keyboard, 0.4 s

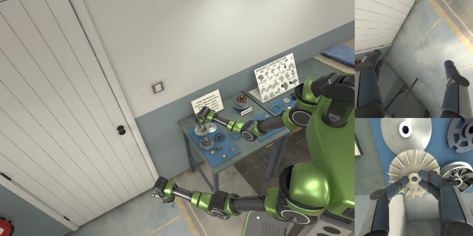R -8 1293 1134, 0 100 -1, 52 -1 -85, 19, tips 0 -19 145, 12 17 146, -12 17 146. L -297 1306 578, -43 88 20, 79 48 -38, 126, tips 0 75 145, 12 -74 147, -12 -74 147. Base. Camera 2184, -11 71 70, 99 15 0

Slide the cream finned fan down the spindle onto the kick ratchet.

R> d88 r46 s7 e15 x15
